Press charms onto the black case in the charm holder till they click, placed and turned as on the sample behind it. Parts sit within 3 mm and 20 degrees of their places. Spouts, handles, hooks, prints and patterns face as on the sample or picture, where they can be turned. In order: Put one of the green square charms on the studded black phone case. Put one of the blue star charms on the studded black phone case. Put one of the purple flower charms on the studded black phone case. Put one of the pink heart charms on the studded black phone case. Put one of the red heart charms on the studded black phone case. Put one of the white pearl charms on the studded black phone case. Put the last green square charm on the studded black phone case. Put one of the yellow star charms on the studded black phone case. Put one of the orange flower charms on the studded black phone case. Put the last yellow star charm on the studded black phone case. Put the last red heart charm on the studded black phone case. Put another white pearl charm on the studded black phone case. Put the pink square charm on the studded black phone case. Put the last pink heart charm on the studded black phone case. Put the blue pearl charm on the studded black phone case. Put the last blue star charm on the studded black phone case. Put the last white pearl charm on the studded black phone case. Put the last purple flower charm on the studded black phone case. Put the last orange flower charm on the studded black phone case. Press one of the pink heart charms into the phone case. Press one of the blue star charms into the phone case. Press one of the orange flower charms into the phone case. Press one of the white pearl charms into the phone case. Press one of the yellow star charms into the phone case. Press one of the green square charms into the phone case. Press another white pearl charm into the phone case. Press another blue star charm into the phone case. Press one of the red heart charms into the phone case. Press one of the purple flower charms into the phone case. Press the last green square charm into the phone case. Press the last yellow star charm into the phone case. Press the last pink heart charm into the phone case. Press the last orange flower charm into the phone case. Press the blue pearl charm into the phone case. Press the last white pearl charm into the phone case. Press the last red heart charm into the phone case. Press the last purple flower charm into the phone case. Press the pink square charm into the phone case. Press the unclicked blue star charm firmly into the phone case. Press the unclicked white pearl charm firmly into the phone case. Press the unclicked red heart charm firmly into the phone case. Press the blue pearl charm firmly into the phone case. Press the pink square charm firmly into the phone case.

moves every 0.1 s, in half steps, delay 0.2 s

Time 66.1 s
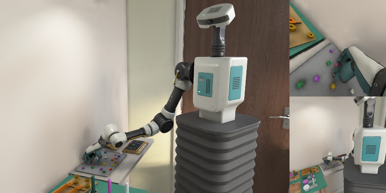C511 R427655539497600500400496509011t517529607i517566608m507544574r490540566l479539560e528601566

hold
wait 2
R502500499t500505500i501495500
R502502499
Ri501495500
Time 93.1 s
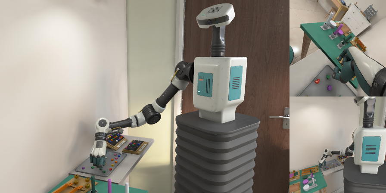C511 R446644507501600496497496400011t517528607i518566608m506543574r490540566l479539559e511590573

R474496430498516501500
R479496443498516501500
R487496457501514502500
R491496471501512502500
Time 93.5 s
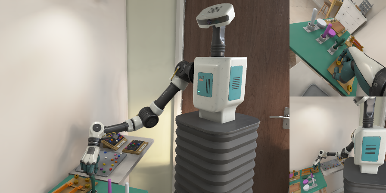C511 R439644491500600496486496401011t517528607i518566608m506543574r490540566l479539559e507590557

R496496484
R498496492498504501500
hold
R504496498500502500500
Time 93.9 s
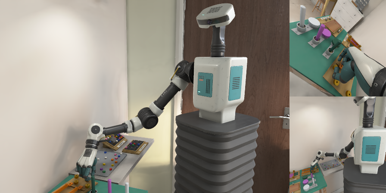C511 R437644485499600496479496402011t517528607i518566608m506543574r490540566l479539559e505590552

hold
hold
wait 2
R503498501
R504498503
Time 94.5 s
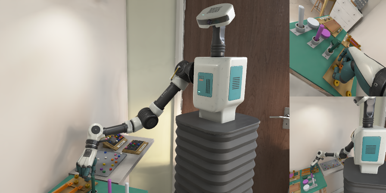C511 R437644485499600496478496403011t517528607i518566608m506543574r490540566l479539559e506590551

hold
hold
hold
B500500497
B500500486
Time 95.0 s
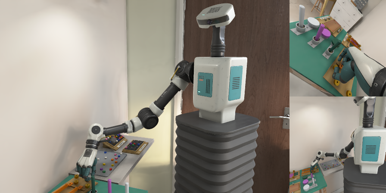C511 R437644485499600496478496403011t517528607i518566608m506543574r490540566l479539559e506590552

B500500471
B500500457
B500500444
B500500435
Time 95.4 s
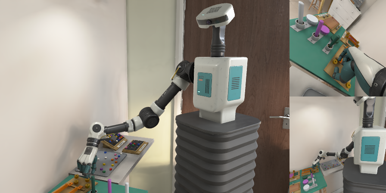C511 R435644494499600496473496404011t517528607i518566608m506543574r490540566l479539559e507590555

B500500429
B500500428
B500500429
B500500433
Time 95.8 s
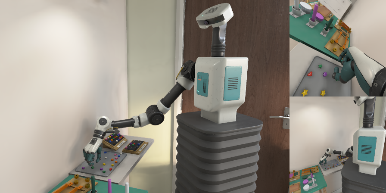C511 R434644524498600496454496411011t517528607i518566608m506543574r490540566l479539559e516590569

B500500442
B500500452
B500500465
B500500480
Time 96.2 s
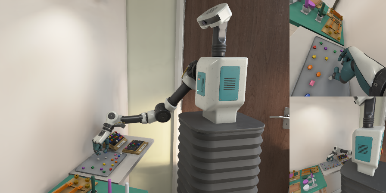C511 R439644552498600496438496421011t517528607i518566608m506543574r490540566l479539559e528590581

hold
hold
hold
hold
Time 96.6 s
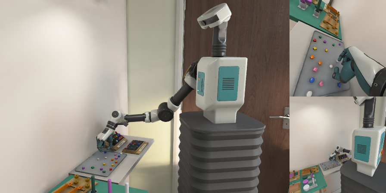C511 R441644560497600496434495425011t517528607i518566608m506543574r490540566l479539559e533590585

hold
R504500498
R504506498
R504514498
R503518496
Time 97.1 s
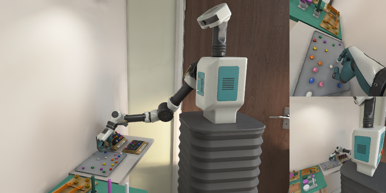C511 R441644560497600497434496425011t517528607i518566608m506543574r490540566l479539559e533590585

R503520496
R503520496
R504518498
R504514498
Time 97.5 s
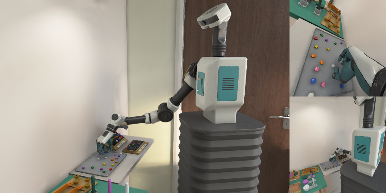C511 R441649559497600497434496425011t517528607i518566608m506543574r490540566l479539559e533590584

R504510498
R502504499
R502500499
hold
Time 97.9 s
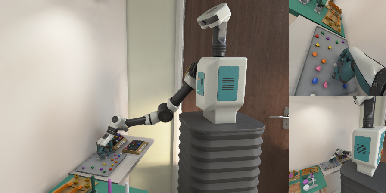C511 R442652559497600496434496425011t517528607i518566608m506543574r490540566l479539559e533590583

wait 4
R503502496
R503506496
R504508498
R502508499
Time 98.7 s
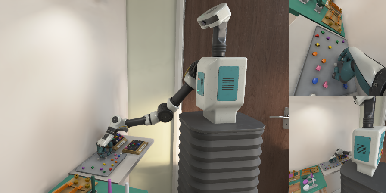C511 R441653559497600497434496425011t517528607i518566608m506543574r490540566l479539559e532590583

hold
R501500497
hold
hold
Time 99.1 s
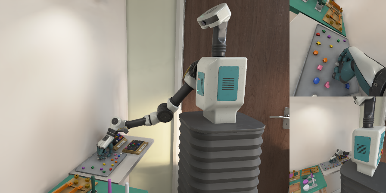C511 R442655559497600497434496425011t517528607i518566608m506543574r490540566l479539559e532590582

R504496498
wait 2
R502498499t500505500i500495500
R502500499
Ri500495500
Rt500502500i500495500
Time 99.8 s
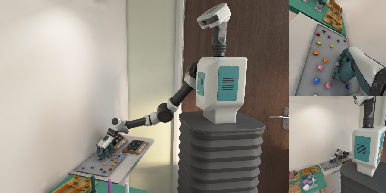C511 R442656559497600497434496425010t517529607i518565608m506543574r490540566l479539559e532590582

Ri501495500
Rt500498500i501495500
Rt500499499i500499499r500500499
Rt501501498m500500498r500500498l500500498
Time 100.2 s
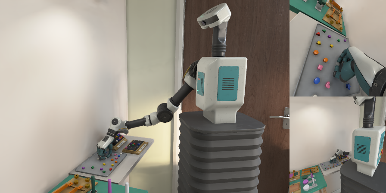C511 R442656559497600497434496425003t517533607i518559608m506543574r490540566l479539559e532590582

Rt501504498i500498498m500500497r500500497
Ri500497499r500500497l500500498
R502490499t500502500m500500497l500500498
R502482499r500501498
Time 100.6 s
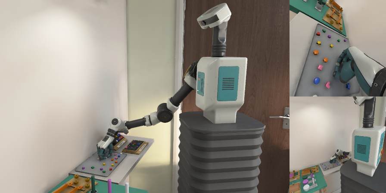C511 R442656559497600497434496425003t518532606i518558608m506543573r490540564l479539558e532590582

R504474498
R507470501502502499500
R512468505502504499500
R522468516500508500500
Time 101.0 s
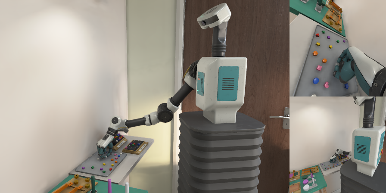C511 R442653559497600497434496425003t518533607i518558608m506543570r490541562l478539556e533590583

R536472526500514500500
R554476537500518500500
R567480546500518500500
R577486552500518500500
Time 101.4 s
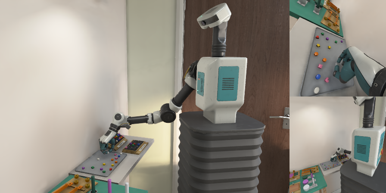C511 R446648562497600497430496429002t518533607i518558608m506543570r490541562l478539556e539592588

R579494556500518500500
R583498558500520500500
R583498558500520500500
R579498556500518500500
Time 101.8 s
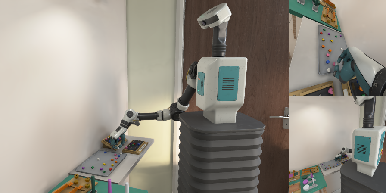C511 R460645573497600498421496439002t518533607i518558608m506543570r490541562l478539556e556593601

R575498553499518498500
R565500547499520498500
R554502539500520500500
R540504529500518500500
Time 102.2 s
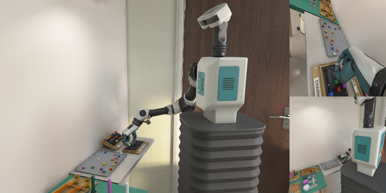C511 R477645585496600498414496450002t518533607i518558608m506543570r490541562l478539556e573584617

R528506519502516499500
R518506513502512499500
R510504506
R504500500500502500500
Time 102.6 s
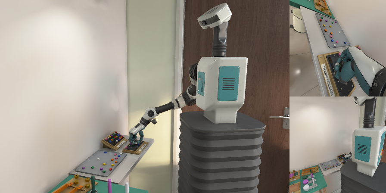C511 R486646592496600498408496462002t518533607i518558608m506543570r490541562l478539556e580574626

hold
R501498497
hold
hold
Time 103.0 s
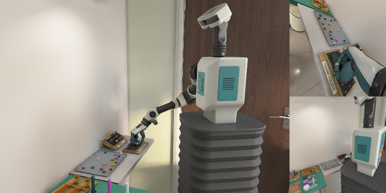C511 R488647593496600499407496465002t518533607i518558608m506543570r490541562l478539556e581573627

hold
hold
R496498497
hold
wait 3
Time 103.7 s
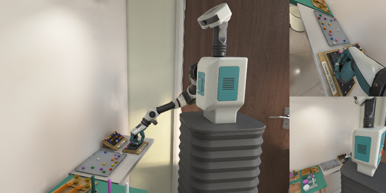C511 R487647593496600499407496465002t518533607i518558608m506543570r490541562l478539556e581573626

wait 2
R501502497500502500500
R501506497
R500510496
R498512496
R499510498
R501506497
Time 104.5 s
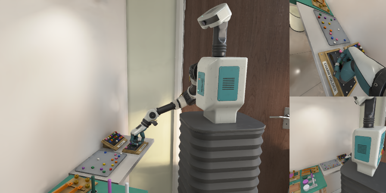C511 R487649593496600499406496465002t518533607i518558608m506543570r490541562l478539556e581574625

R499502498
R499502498
hold
hold
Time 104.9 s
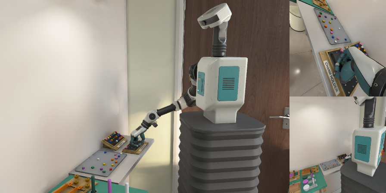C511 R487651593496600499406496465002t518533607i518558608m506543570r490541562l478539556e582577624

hold
Rt499500499i500499499
Rt500499500i500499500
Rt500498500i500502500
Rt500495501i499504500
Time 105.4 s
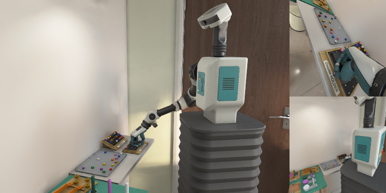C511 R487651593496600499406496465003t518533606i518558608m506543570r490541562l478539556e582577624

Rt500494501i499508499m500500501r500500501l500500501
Rt500496500m500500502r500500502l500500502
Rt500500499r500499503
Ri500501500m500500503r500499503
